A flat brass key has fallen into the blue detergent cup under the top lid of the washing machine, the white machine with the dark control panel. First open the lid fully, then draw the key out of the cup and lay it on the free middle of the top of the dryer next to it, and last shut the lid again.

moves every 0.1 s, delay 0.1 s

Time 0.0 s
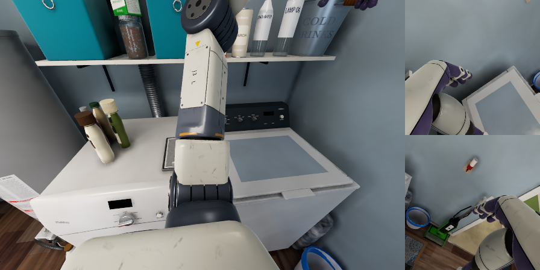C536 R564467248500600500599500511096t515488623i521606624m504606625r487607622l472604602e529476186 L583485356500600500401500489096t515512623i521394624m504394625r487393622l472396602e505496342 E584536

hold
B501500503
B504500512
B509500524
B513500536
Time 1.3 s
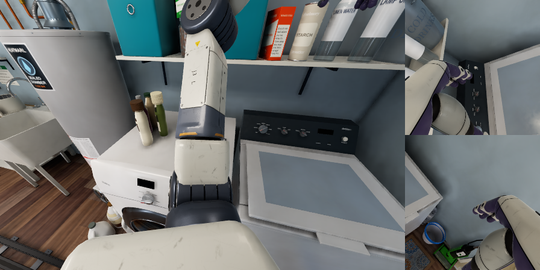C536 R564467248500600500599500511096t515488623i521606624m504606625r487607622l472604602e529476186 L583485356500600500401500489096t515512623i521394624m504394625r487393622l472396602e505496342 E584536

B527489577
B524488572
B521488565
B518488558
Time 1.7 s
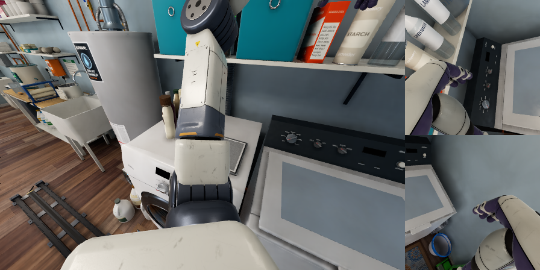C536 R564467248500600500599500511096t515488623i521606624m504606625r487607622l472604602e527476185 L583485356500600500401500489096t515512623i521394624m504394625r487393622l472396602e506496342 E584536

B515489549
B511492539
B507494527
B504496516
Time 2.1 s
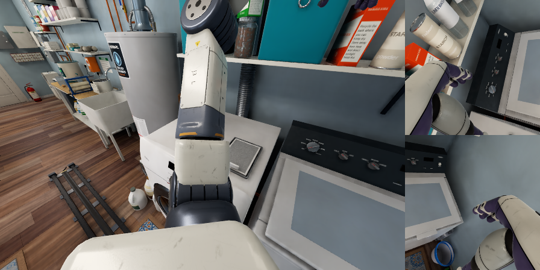C536 R564467248500600500599500511096t515488623i521606624m504606625r487607622l472604602e528476186 L583485356500600500401500489096t515512623i521394624m504394625r487393622l472396602e506496342 E584536

hold
hold
hold
hold
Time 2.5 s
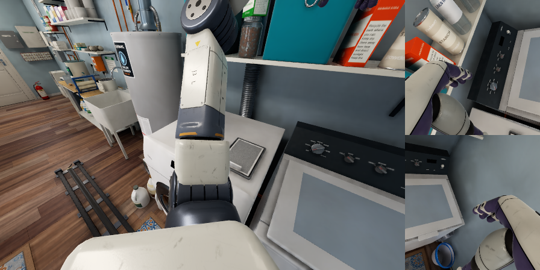C536 R564467248500600500599500511096t515488623i521606624m504606625r487607622l472604602e529476186 L583485356500600500401500489096t515512623i521394624m504394625r487393622l472396602e505496342 E584536

hold
E499500
E485503
E457509
E422517
E391524
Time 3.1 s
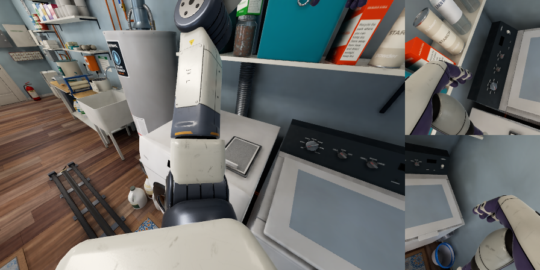C536 R563467250500600500599500514096t515488623i521606624m504606625r487607622l472604602e530476187 L579485358500600500401500486096t515512623i521394624m504394625r487393622l472396602e502496342 E582536

E371529
E367530
E378527
E404521
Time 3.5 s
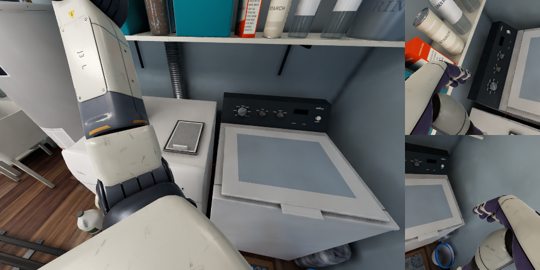C543 R544465278500600500579500561096t515488623i521606624m504606625r487607622l472604602e547473207 L505482381500600500421500439096t515512623i521394624m504394625r487393622l472396602e445493328 E552543

E441513
hold
hold
hold
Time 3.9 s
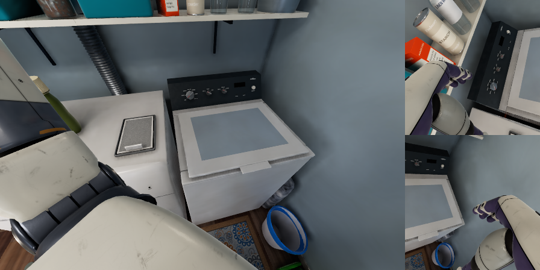C547 R526463290500600500555500584096t515488623i521606624m504606625r487607622l472604602e551472224 L455481374500600500445500416096t515512623i521394624m504394625r487393622l472396602e416492306 E533547

hold
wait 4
R500501500e505495498 L500501500e495499500
Re509491496 Le492497500
Re512488494 Le489496499
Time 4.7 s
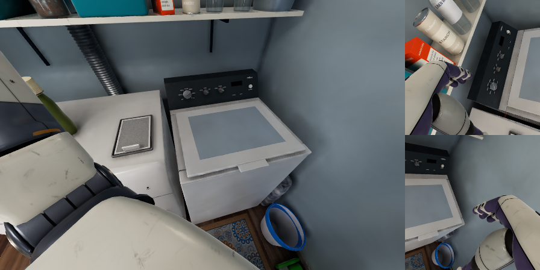C547 R525464291500600500554500584096t515488623i521606624m504606625r487607622l472604602e552472224 L454481374500600500446500416096t515512623i521394624m504394625r487393622l472396602e415492305 E533547

Re513486494 Le488495500
Re514484494 Le486495500
Re515482494 Le485494500
Re515481494 Le485493500
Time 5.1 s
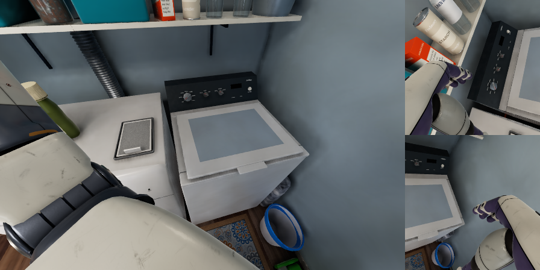C547 R525469291500600500554500584096t515488623i521606624m504606625r487607622l472604602e557471222 L454486374500600500446500416096t515512623i521394624m504394625r487393622l472396602e410495305 E533547

Re515480494 Le485493500
Re514479494 Le485493501
Re514479495 Le486493501
Re513479496 Le486493501
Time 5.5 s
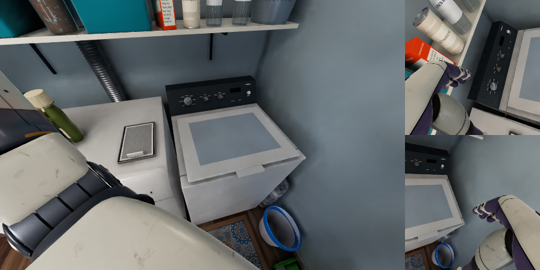C547 R525477291500600500554500584096t515488623i521606624m504606625r487607622l472604602e563472220 L454495374500600500446500416096t515512623i521394624m504394625r487393622l472396602e404501305 E533547

Re512479496 Le487493501
Re511479496 Le488493502
Re510480497 Le489494502
Re509480498 Le490494502
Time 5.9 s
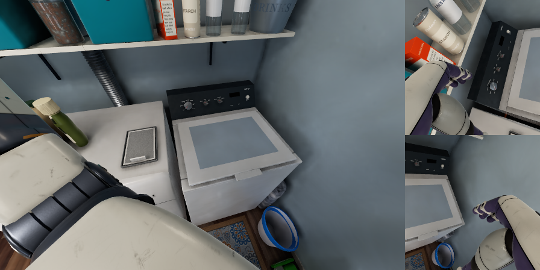C547 R525486291500600500554500584096t515488623i521606624m504606625r487607622l472604602e568471218 L454503374500600500446500416096t515512623i521394624m504394625r487393622l472396602e399506305 E533547

Re507482498 Le491495502
R500499500e506485499 Le493495502
Re504488499 L500499500e495496501
Re503490499 Le496497501
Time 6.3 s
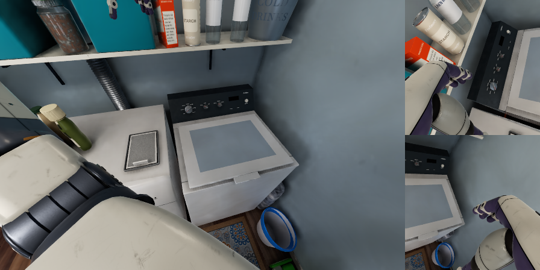C547 R525495291500600500554500584096t515488623i521606624m504606625r487607622l472604602e571473217 L454512374500600500446500416096t515512623i521394624m504394625r487393622l472396602e395513306 E533547

hold
R500499500e502496500 Le498498500
hold
hold
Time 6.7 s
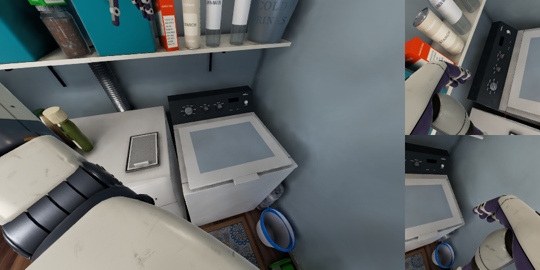C547 R525497291500600500554500584096t515488623i521606624m504606625r487607622l472604602e572473217 L454515374500600500446500416096t515512623i521394624m504394625r487393622l472396602e394514306 E533547

hold
hold
hold
Li499500500m500513500r500505501
Li496500500m500539491r500528499l501515506
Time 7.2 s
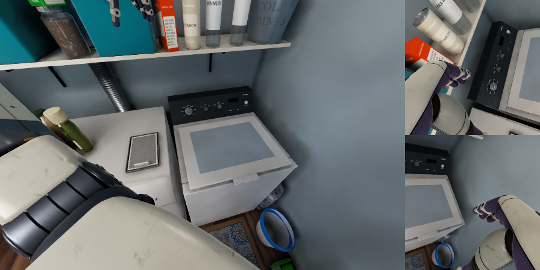C547 R525498291500600500554500584096t515488623i521606624m504606625r487607622l472604602e572473217 L454515374500600500446500416096t515512623i521394624m504394625r487393622l472396602e394515306 E533547

Li495500500m501556468r501560478l505546502
Li496500500m502544454r502557452l507562477
Lm502521461r505531448l505545454
Lm501505481r502506469l503516459
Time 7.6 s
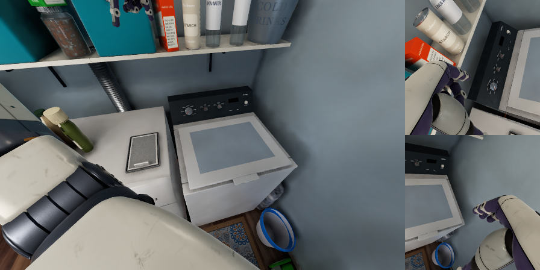C547 R525498291500600500554500584096t515488623i521606624m504606625r487607622l472604602e572473217 L454515374500600500446500416073t515512623i516395624m505455586r490459586l477456592e394515306 E533547

Lr500500490l501501482
Lr500500498l501499495
L501504501501499500500t500491501i499514501m500500499l501499497
L502515502502498499500t500488501i499517501r500500499
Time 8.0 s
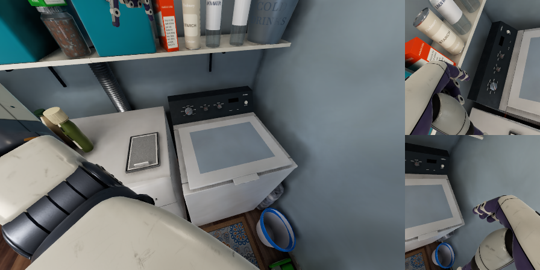C547 R525498291500600500554500584096t515488623i521606624m504606625r487607622l472604602e572473217 L454515374500600500446500416071t515512623i516396624m506457575r490460567l479461562e394515306 E533547

L504528504504497498500t500486501i500514501
L506541505507496497500t500488500i500513500
L508549506508495497500t500487500i500511500
L511554506509494496500t500488500i500504500
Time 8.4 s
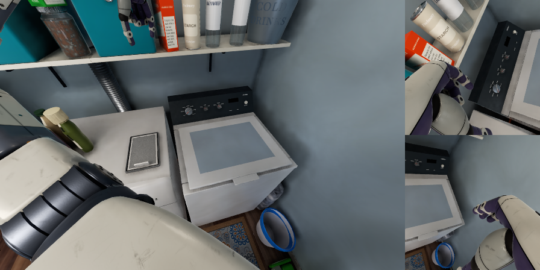C547 R525498291500600500554500584096t515488623i521606624m504606625r487607622l472604602e572473217 L456528376503600508450508413043t515495624i515417625m506457574r490460566l479461560e389524308 E533547

L514555506509494495500t500498500i500502500
L517556506509495494500t500488499i501514498m500500498r500500498l500500499
L518555505509495494500t500497500i500502500m500499500r499500500l500501500e510578514
L520555504509495494500t500498500i500502500m500500501e514574507
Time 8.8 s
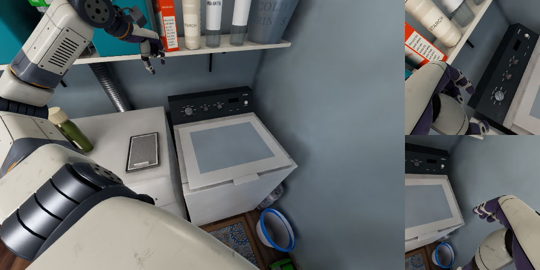C547 R525498291500600500554500584096t515488623i521606624m504606625r487607622l472604602e572473217 L462550379509597521458523412026t515483624i515428625m506457573r490460565l479461559e387552314 E533547

L520554503508495494500i500494501r500500501e512567497
L521552501508496493500i500497500e513561490
L522553498508496493500
L523553496508497493500
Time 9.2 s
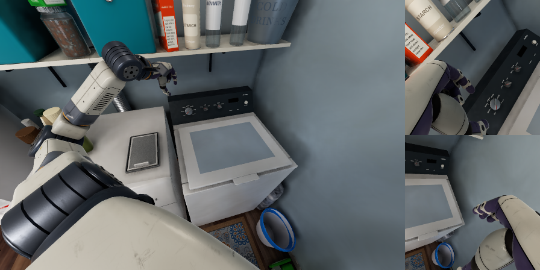C547 R525498291500600500554500584096t515488623i521606624m504606625r487607622l472604602e572473217 L470570380516594531466535413029t515484624i515423625m506457575r490460566l479461560e392581313 E533547

L526552494507497493500l500499500
L528549491507497493500
L531547488507497495500
L534545485508497496500
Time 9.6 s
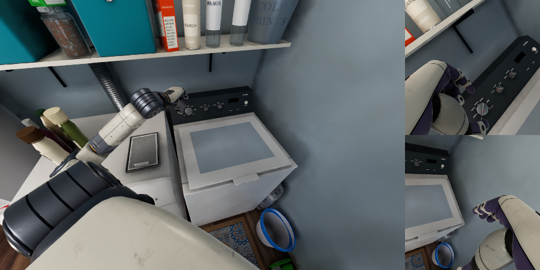C547 R525498291500600500554500584096t515488623i521606624m504606625r487607622l472604602e572473217 L480591378523588541474547415030t515484624i515422625m506457575r490460566l479461560e399602304 E533547

L537542482508497497500
L537538478508497498500
L538535474508498498500
L538534471509498498500e534534460
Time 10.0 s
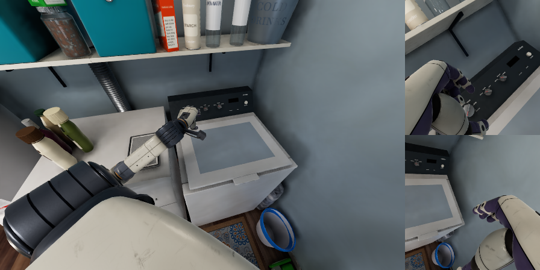C547 R525498291500600500554500584096t515488623i521606624m504606625r487607622l472604602e572473217 L497610370525581553481558421030t515484624i515422625m506457575r490460566l478461560e411620293 E533547

L538533469509499499500
L537530468509499499500
L536530467508500498500
L536530465508501498500e527512452
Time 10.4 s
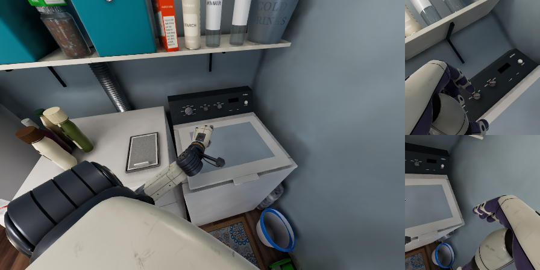C547 R525498291500600500554500584096t515488623i521606624m504606625r487607622l472604602e572473217 L513622357526573563483567428030t515484624i515422625m506457575r490460566l478461560e425633275 E533547

L536530465509501499500e520507463
L536530466509502499500e513503479
L535531466508503499500e506501497
L533532466508504499500e505501503
